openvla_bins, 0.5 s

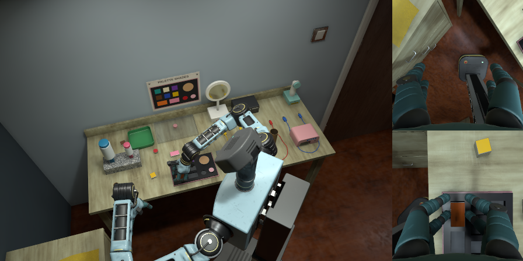R -97 243 1622, -33 66 67, -23 -75 62, 25, tips 19 -21 131, 19 21 131, -19 21 131, -19 -21 131. L -243 359 1263, 6 63 77, 52 -68 52, 112, tips 19 66 131, 19 -66 131, -19 -66 131, -19 66 131. Base. Camera 1440, -5 -63 -78

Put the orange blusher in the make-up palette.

128 128 128 128 128 128 87 128 123 128 128 132 128 128 136 128 128 121 128 128 128 128 128 128 128 255 128 128 128 128 128 128 128 128 128 128 128 128 128 128 128
